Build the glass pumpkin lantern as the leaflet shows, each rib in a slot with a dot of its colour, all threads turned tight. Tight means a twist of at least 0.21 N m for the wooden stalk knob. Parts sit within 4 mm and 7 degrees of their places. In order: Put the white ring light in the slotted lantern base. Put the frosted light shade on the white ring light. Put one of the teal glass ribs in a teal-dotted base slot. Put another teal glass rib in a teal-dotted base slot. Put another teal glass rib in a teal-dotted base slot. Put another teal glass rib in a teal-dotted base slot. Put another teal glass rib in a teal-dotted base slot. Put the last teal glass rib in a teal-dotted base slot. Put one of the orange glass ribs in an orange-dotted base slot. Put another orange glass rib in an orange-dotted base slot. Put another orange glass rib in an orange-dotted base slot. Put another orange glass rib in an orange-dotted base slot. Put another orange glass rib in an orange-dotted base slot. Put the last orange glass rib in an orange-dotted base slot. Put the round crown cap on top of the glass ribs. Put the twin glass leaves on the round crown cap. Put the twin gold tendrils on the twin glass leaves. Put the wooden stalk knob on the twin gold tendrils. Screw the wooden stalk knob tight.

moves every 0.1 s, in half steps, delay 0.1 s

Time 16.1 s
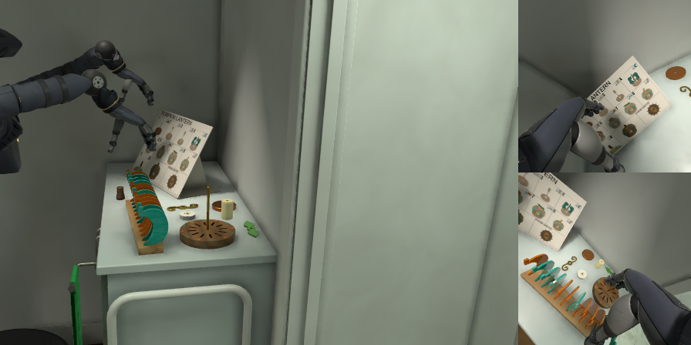C517 R408592611500600500587500549096t515488623i521606624m504606625r487607622l472604602e327558548 L385578724500600500413500451096t515512623i521394624m504394625r487393622l472396602e312557768

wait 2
Ri501500500r500489501l500498501
Ri502500500m501500500r500458494l502476507
Ri502500500m502500500r502437467l506446496
Rm502500500r503450448l507440468
Rl505462455
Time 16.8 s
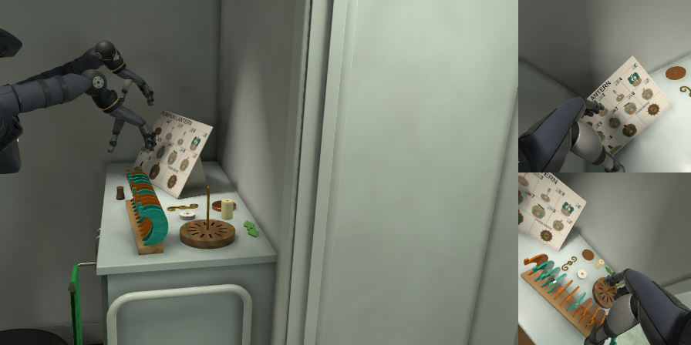C517 R408592611500600500587500549096t515488623i523605624m505606625r488549602l476561605e327558548 L385578724500600500413500451096t515512623i521394624m504394625r487393622l472396602e312557768

Rl501489465
Rl500500486
Rr500501495l500501494
R500494500 L500494500
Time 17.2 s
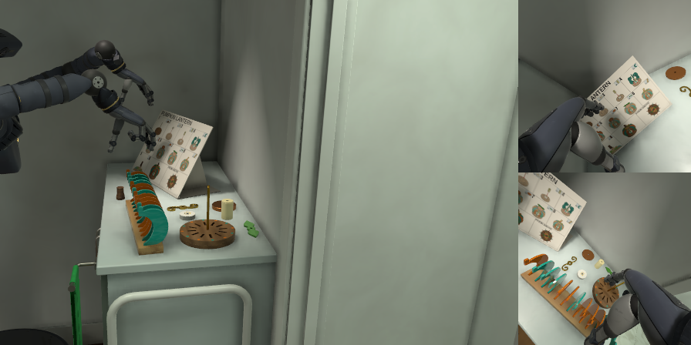C517 R408592611500600500587500549096t515488623i523606624m506606625r490539570l478538562e327558548 L385578724500600500413500451096t515512623i521394624m504394625r487393622l472396602e312557768

R500482500e500482500 L500482500e500482500
R500466500e500464500 L498466500e500466500
R498454500e500458500 L498454500e500456500
R498450500e502458500 L498450500e500454498
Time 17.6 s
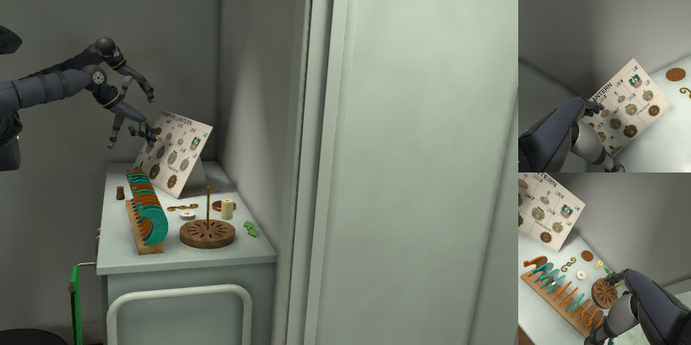C517 R408587611500600500587500549096t515488623i523606624m506606625r490540566l478539560e327552548 L386572724500600500413500451096t515512623i521394624m504394625r487393622l472396602e312550768

R500452500e500458500 L500452500e500454498
R500458500e500460500 L500460500e500460500
R500460500e500460500 L500462500e500462500
R500464500e500460500 L500464500e500462502
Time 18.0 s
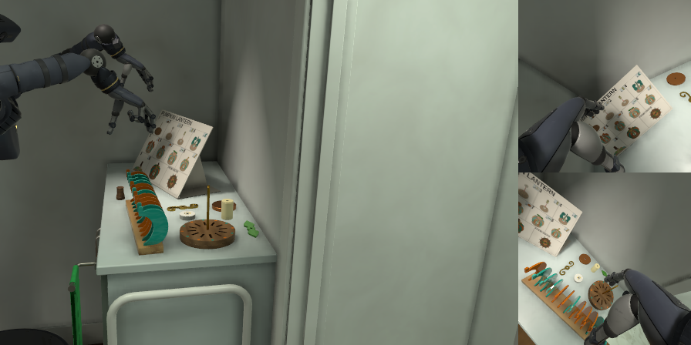C517 R408576611500600500587500549096t515488623i523606624m506606625r490540566l478539560e327543548 L385562724500600500413500451096t515512623i521394624m504394625r487393622l472396602e312540768

R500476500e498464498 L500474500e500470504
hold
hold
R500500502 L500500502
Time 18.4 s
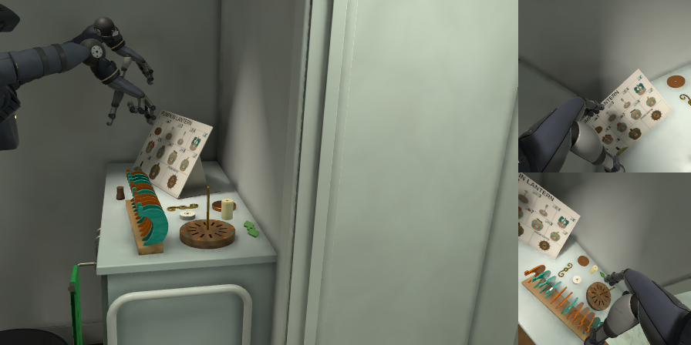C517 R408573611500600500587500549096t515488623i523606624m506606625r490540566l478539560e327538548 L385558724500600500413500451096t515512623i521394624m504394625r487393622l472396602e312537768

hold
hold
R498498500 B500500499
B500500495
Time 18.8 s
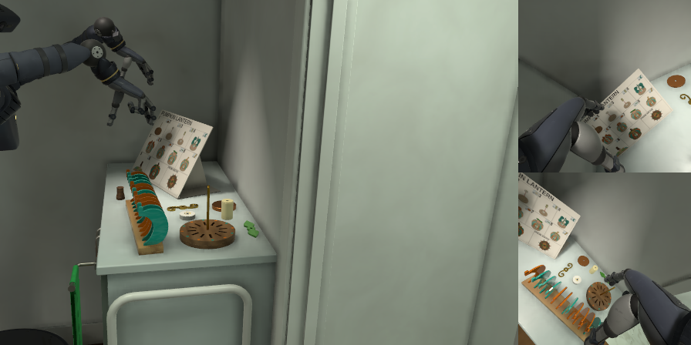C517 R408572611500600500587500549096t515488623i523606624m506606625r490540566l478539560e327539548 L385558724500600500413500451096t515512623i521394624m504394625r487393622l472396602e312537768

B500500487
B500500478
R500500496 L502500496 B500500470
B500500463
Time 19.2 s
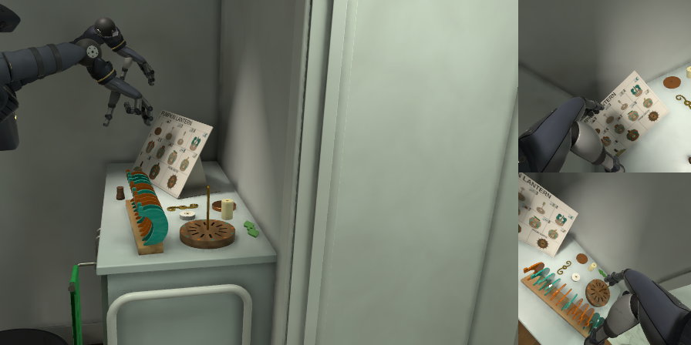C517 R405572604500600500590500545096t515488623i523606624m506606625r490540566l478539560e320538544 L388558718500600500410500456096t515512623i521394624m504394625r487393622l472396602e318537765

B500500456
B500500449
R498498498 B500500443
L498500498 B500500438
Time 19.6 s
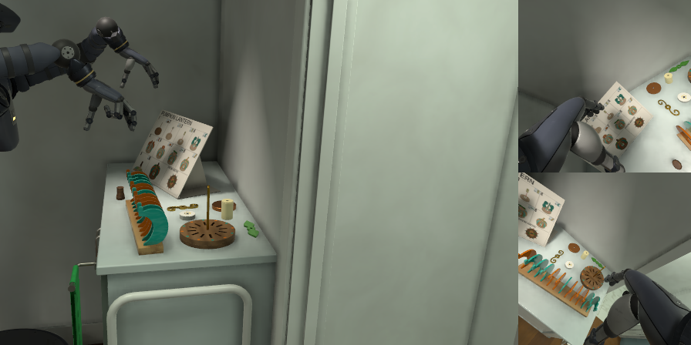C517 R395572584500600500595500531096t515488623i523606624m506606625r490540566l478539560e300538537 L395558699500600500405500469096t515512623i521394624m504394625r487393622l472396602e333537755

R498500498 B500500433
B500500429
L500498498 B500500425
B500500422
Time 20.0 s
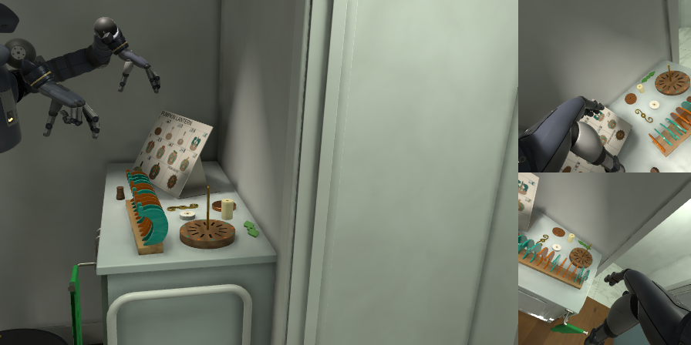C517 R375572558500600500599500510096t515488623i523606624m506606625r490540566l478539560e272538531 L400558670500600500401500490096t515512623i521394624m504394625r487393622l472396602e352537737

B500500420
B500500419
B500500419
B500500420
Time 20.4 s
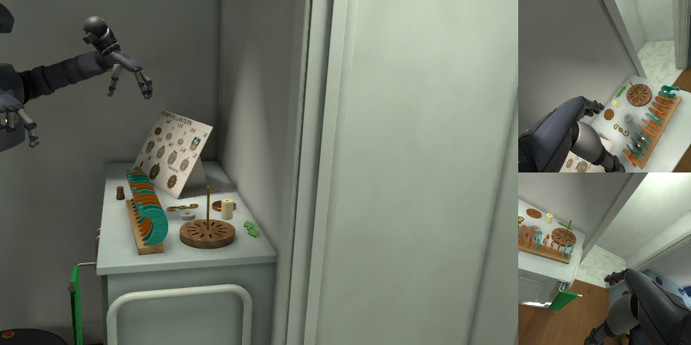C517 R346572533500600500599500486096t515488623i523606624m506606625r490540566l478539560e239538533 L397558636500600500401500514096t515512623i521394624m504394625r487393622l472396602e367537713

B500500421
B500500423
B500500426
B500500430
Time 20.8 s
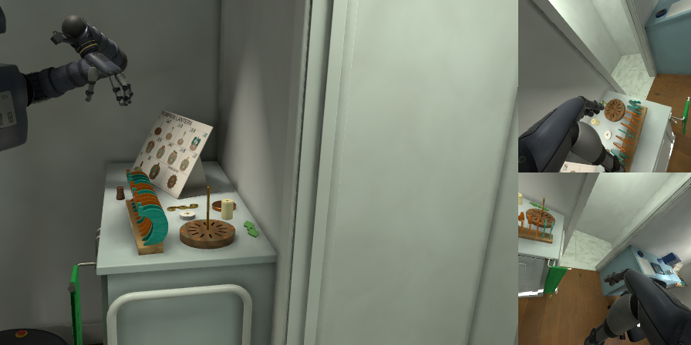C517 R312572517500600500593500462096t515488623i523606624m506606625r490540566l478539560e209538543 L387558605500600500407500538096t515512623i521394624m504394625r487393622l472396602e376537687

B500500434
B500500440
B500500446
B500500452
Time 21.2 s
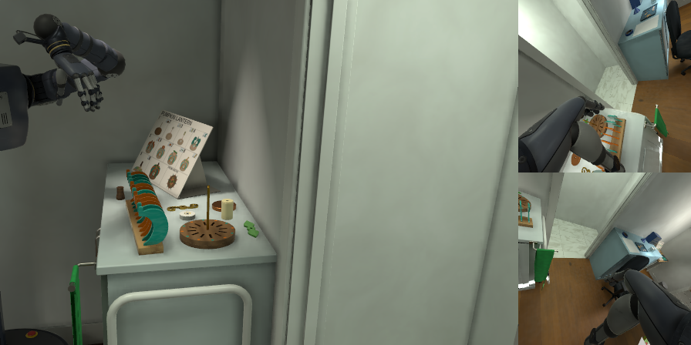C517 R282572510500600500583500445096t515488623i523606624m506606625r490540566l478539560e187538555 L372557581500600500417500555096t515512623i521394624m504394625r487393622l472396602e378536665

L502500504 B500500458
R502500502 B500500466
B500500474
R504498502 L502500502 B500500482
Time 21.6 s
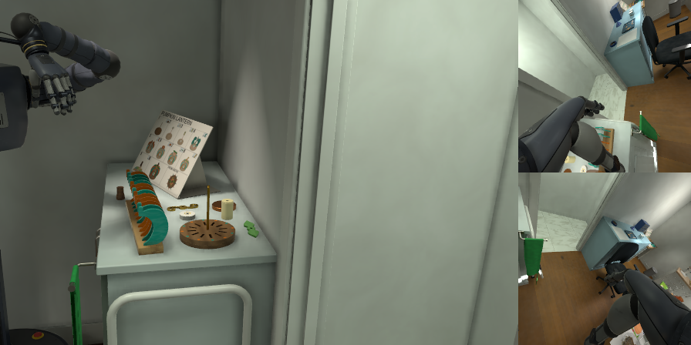C517 R263572509500600500576500435096t515488623i523606624m506606625r490540566l478539560e175538564 L362557569500600500424500565096t515512623i521394624m504394625r487393622l472396602e378537652

B500500489
R504500500 L504500502 B502500496
B511500500
B524500501
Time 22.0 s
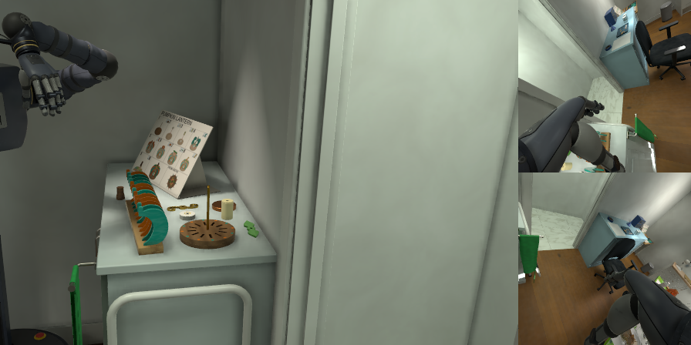C517 R260572509500600500574500433096t515488623i523606624m506606625r490540566l478539560e175539564 L360557566500600500426500567096t515512623i521394624m504394625r487393622l472396602e379537649

B538500501
B548500501
B555500501
B558500501
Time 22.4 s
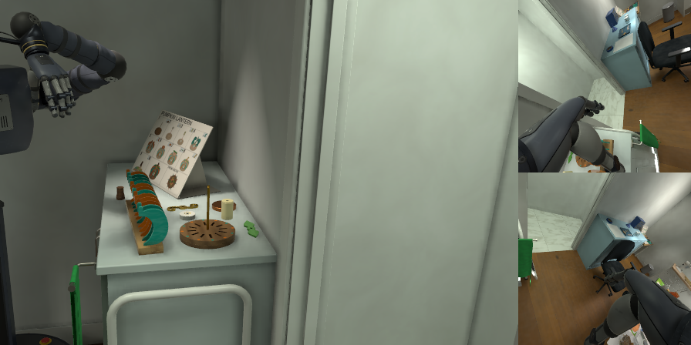C517 R273572497500600500574500433096t515488623i523606624m506606625r490540566l478539560e190539550 L373557554500600500426500567096t515512623i521394624m504394625r487393622l472396602e394537636

B557500501
B553500500
B544500500
R496498504 L496498504 B533500500
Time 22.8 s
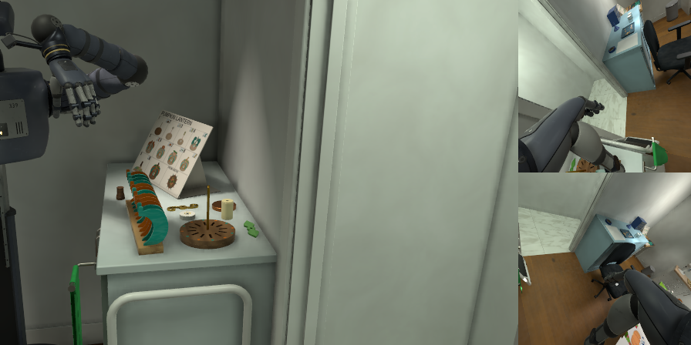C517 R292573480500600500574500433096t515488623i523606624m506606625r490540566l478539560e208539535 L392558537500600500426500567096t515512623i521394624m504394625r487393622l472396602e411537620

B519500500
B507500501
B500500506
B499500514
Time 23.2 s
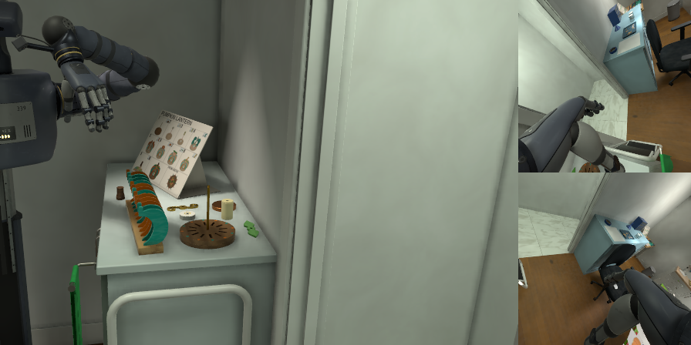C517 R298573475500600501575501433096t515488623i523606624m506606625r490540566l478539560e212539531 L398558533500600500425500567096t515512623i521394624m504394625r487393622l472396602e415537618

B499500523
R510502498 B500500531
L510504498 B500500539
B500500546
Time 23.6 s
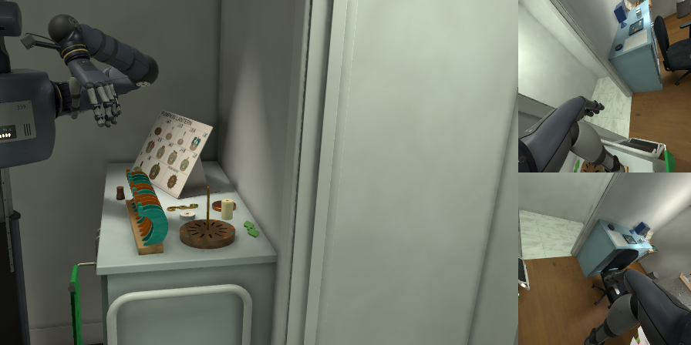C517 R310572476500600500580500439096t515488623i523606624m506606625r490540566l478539560e221539523 L404558541500600500420500561096t515512623i521394624m504394625r487393622l472396602e416537629

B500500552
R498496504 B500500558
L500498504 B500500564
B500500569
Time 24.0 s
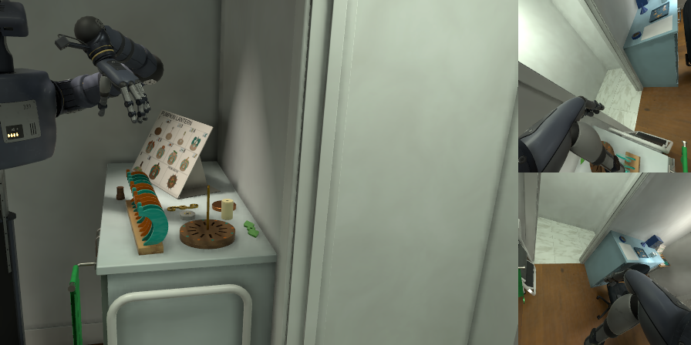C517 R335572480500600500589500454096t515488623i523606624m506606625r490540566l478539560e242539511 L418557561500600500411500546096t515512623i521394624m504394625r487393622l472396602e414537649

B500500572
R502500502 B500500576
B500500578
R498498504 B500500580
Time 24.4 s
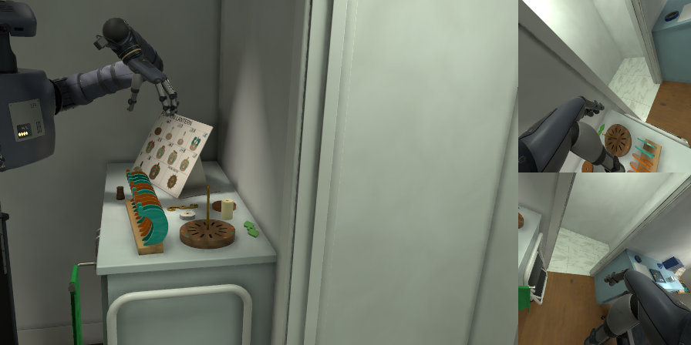C517 R369572492500600500597500475096t515488623i523606624m506606625r490540566l478539560e271539500 L431558589500600500403500525096t515512623i521394624m504394625r487393622l472396602e407537675

B500500581
B500500581
B500500580
B500500578
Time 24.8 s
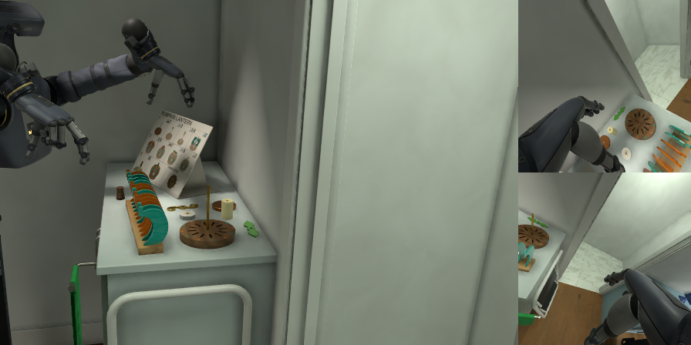C517 R401572513500600500600500500096t515488623i523606624m506606625r490540566l478539560e304539497 L437557623500600500400500500096t515512623i521394624m504394625r487393622l472396602e392537700

B500500575
B500500572
B500500567
B500500562
